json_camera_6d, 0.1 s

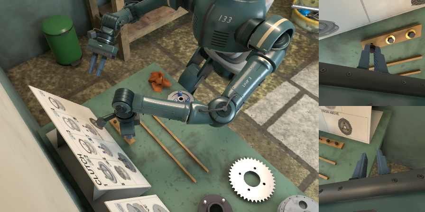R -260 -137 1049, -33 94 9, -93 -34 16, 22. L -114 104 968, -2 58 81, -17 -80 57, 11. Base. Camera 889, 0 -58 -81
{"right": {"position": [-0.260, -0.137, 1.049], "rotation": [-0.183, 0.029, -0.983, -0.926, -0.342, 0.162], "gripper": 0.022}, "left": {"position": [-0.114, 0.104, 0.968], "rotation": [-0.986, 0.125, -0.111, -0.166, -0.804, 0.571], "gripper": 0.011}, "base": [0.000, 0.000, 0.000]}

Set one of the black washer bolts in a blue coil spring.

{"right": {"position": [-0.252, -0.122, 1.041], "rotation": [-0.027, 0.169, -0.985, -0.955, -0.297, -0.025], "gripper": 0.022}, "left": {"position": [-0.099, 0.085, 0.965], "rotation": [-0.950, 0.242, -0.196, -0.311, -0.774, 0.552], "gripper": 0.000}, "base": [0.000, 0.000, 0.000]}
